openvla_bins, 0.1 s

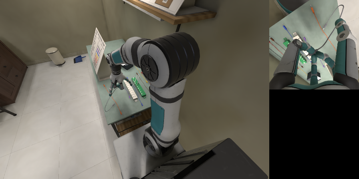R -118 -18 754, 0 63 78, -56 -65 52, 8, tips 0 -11 132, 89 -29 145, 7 9 132, -7 10 132, -89 -29 145. Base. Head -25 51. Camera 780, 0 -63 -78

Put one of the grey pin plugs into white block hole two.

135 135 141 127 125 130 0 128 128 128 128 128 128 128 128 128 128 128 128 128 128 128 128 128 128 128 128
